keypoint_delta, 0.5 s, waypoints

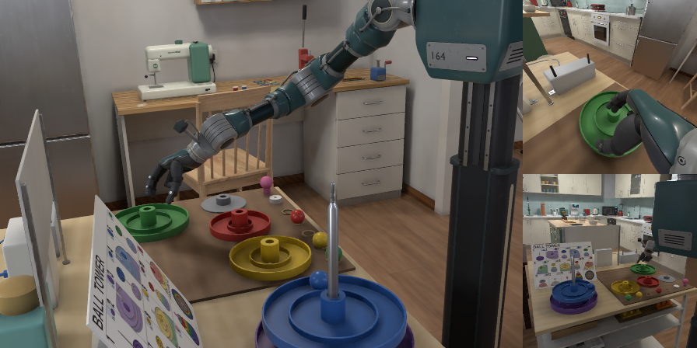R -279 506 1337, -39 83 -39, -70 0 71, 62, tips 15 8 124, 24 85 126, 7 85 125, -10 40 66, -21 39 60. Base. Camera 616, -1 33 95, 100 5 0

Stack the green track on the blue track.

R459523546486498498492498516t500499500i500500500m500500500r500500500l500500500 B500500500
